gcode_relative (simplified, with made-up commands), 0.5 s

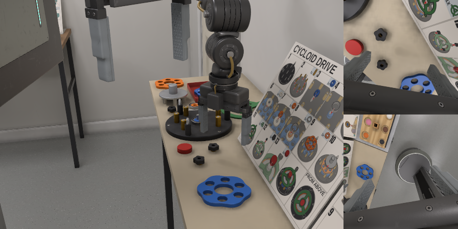R 394 -204 377, 0 0 -100, -66 -76 0, 110. L 493 213 78, 0 1 -100, 82 -57 0, 110. Base. Camera 491 -701 511, -12 91 -38, 99 11 -5

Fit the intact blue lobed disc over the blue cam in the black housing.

T1 G91 G1 X0.1 Y-0.4 Z-0.1
T2 G91 G1 X7.6 Y-108.8 Z-25.1
